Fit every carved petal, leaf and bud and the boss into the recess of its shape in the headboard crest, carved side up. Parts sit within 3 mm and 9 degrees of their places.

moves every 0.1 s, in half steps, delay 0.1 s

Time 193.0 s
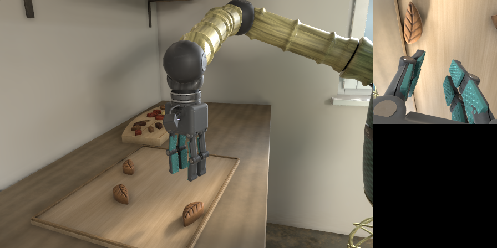C517 R499572391500600501424500565043e543486499

R509528439497490500500
R505518470497494500500
R503508492
hold
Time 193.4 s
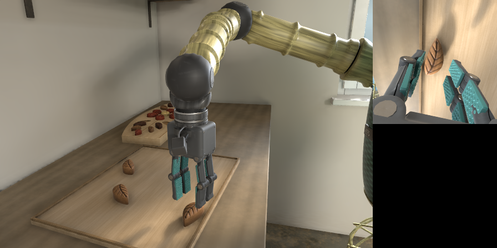C517 R501578377500600500418500558043e539490487

R499500501
hold
hold
R500510500
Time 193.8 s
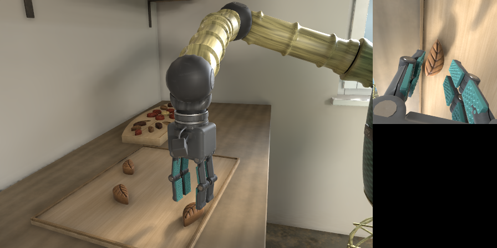C517 R501578376500600500418500558043e538490487

R500522497
R499528499
R500526500
R501518501
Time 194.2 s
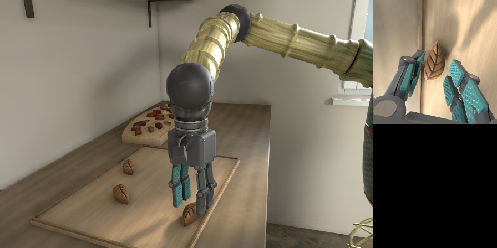C517 R501582376500600500418500558043e538492486

R500510500500500500481
R500506500
hold
hold
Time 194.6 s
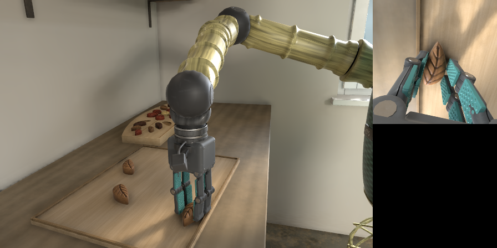C517 R501585376500600500418500558031e537493486

R500498500
R500482500
R498462504500500500490
R494444528
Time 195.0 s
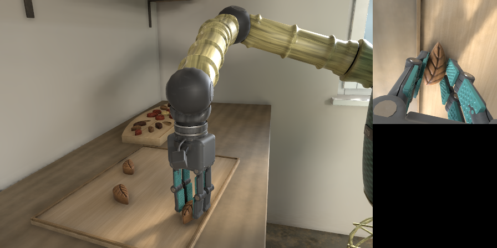C517 R501582376500600500418500558031e537492486

R483438558
R474456591500502500500
R467480617500506500500
R463492626500508500500
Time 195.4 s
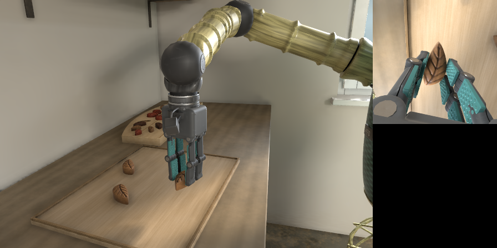C517 R497572392500600500419500559031e542487497

R461496628501508499500
R463500626501510499500
R463500626501512501500e537514583
R461500628501512501500
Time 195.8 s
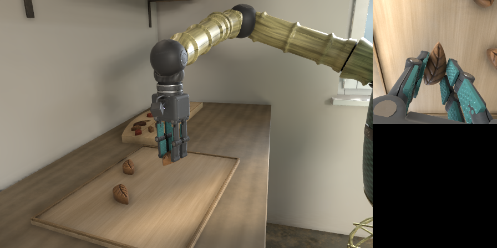C517 R488571421500600500424500565031e550488518

R461498628500510500500
R461498625501510499500
R463500626503512500500
R463500626501512501500
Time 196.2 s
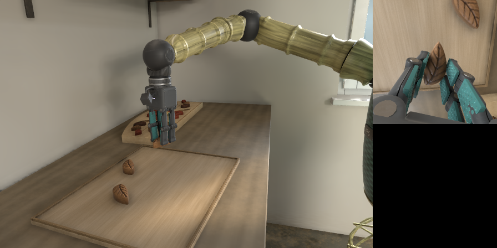C517 R480571449501600500429501571031e559491534

R460498626501510501500
R461498625500510500500
R461498625500512500500
R463498626501512501500
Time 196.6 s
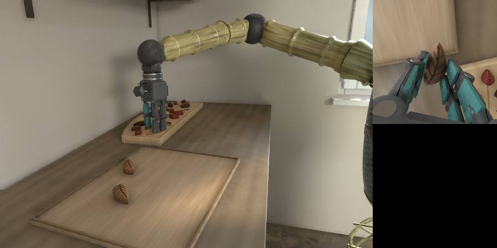C517 R471571478500600499436501577031e567494546

R463500626501510501500e522520532
R461500625501510501500e516522526
R463502626503512500500
R461500625503510500500
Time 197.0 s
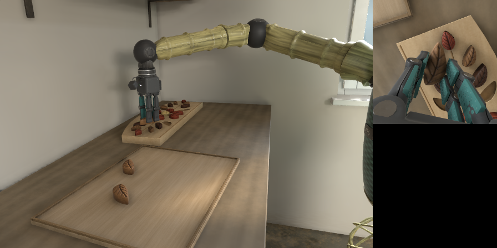C517 R463571507500600499443501582031e573498553

R462500622501510501500
R466508615501508501500
R469516601501506501500
R476518573501506501500
